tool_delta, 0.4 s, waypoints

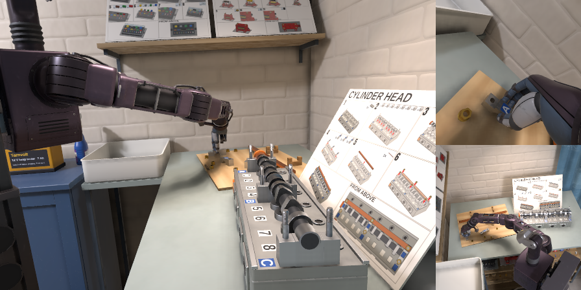R -18 262 1147, 0 100 0, -13 0 99, 15, tips 13 25 104, 20 53 105, 5 53 105, -8 33 54, -18 33 48. Base. Camera 294, -1 21 98, 100 5 0

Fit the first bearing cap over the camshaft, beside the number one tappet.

R500500486500500510485t502517494i499492497m500492497r500500497l500500498
